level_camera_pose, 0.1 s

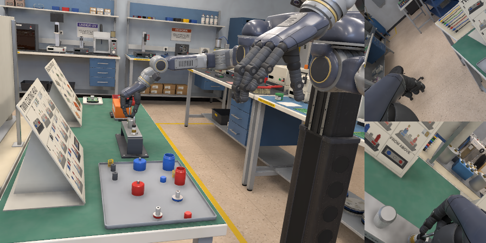R -191 339 1326, 0 100 0, -96 0 -28, 3, tips 15 34 125, 16 59 126, 7 44 69, -10 41 62, -22 39 56. L 155 87 552, 0 100 0, 96 0 27, 96, tips 15 12 123, 21 -106 124, 4 -106 125, -13 -107 122, -28 -104 102. Base. Camera 1314, 2 26 97, 100 -8 0
R452585582500600500404500472003t500500500i500500500m500500500r500500500l500500500 L539522388500600500596500527096t500500500i500500500m500500500r500500500l500500500 B500500500

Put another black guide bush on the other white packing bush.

R452585582500600500404500472006t500497500i500503500m500500501
